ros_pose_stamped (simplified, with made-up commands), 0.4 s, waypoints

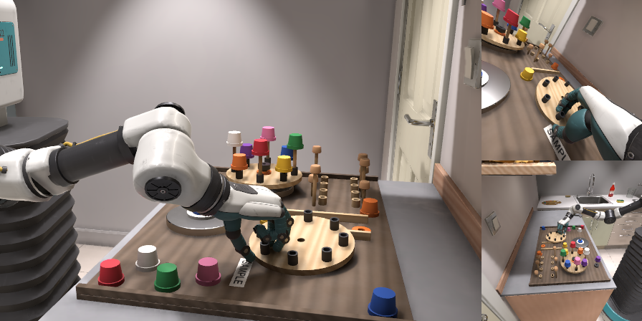R 620 -367 31, 22 22 -95, 85 44 29, 26, tips 15 26 125, 24 66 126, 7 69 126, -10 40 66, -21 39 59. Base. Camera 606 -1037 350, -3 96 -26, 100 3 0
pose: {position: {x: 0.6196, y: -0.3675, z: 0.0312}, orientation: {x: 0.506, y: 0.849, z: 0.150, w: 0.038}}
gripper: {position: 0.0263}
thumb: {thumb_x: 0.0150, thumb_y: 0.0259, thumb_z: 0.1249}
index: {index_x: 0.0237, index_y: 0.0657, index_z: 0.1256}
middle: {middle_x: 0.0066, middle_y: 0.0687, middle_z: 0.1258}
ring: {ring_x: -0.0100, ring_y: 0.0401, ring_z: 0.0664}
little: {little_x: -0.0213, little_y: 0.0387, little_z: 0.0593}
base: {forward: 0.0000, left: 0.0000, turn_left: 0.000}

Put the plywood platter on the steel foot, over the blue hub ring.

pose: {position: {x: 0.6192, y: -0.3678, z: 0.0300}, orientation: {x: 0.506, y: 0.849, z: 0.149, w: 0.037}}
gripper: {position: 0.0017}
thumb: {thumb_x: 0.0150, thumb_y: 0.0346, thumb_z: 0.1242}
index: {index_x: 0.0238, index_y: 0.0594, index_z: 0.1253}
middle: {middle_x: 0.0066, middle_y: 0.0602, middle_z: 0.1252}
ring: {ring_x: -0.0100, ring_y: 0.0402, ring_z: 0.0666}
little: {little_x: -0.0211, little_y: 0.0387, little_z: 0.0593}
base: {forward: 0.0000, left: -0.0001, turn_left: 0.000}
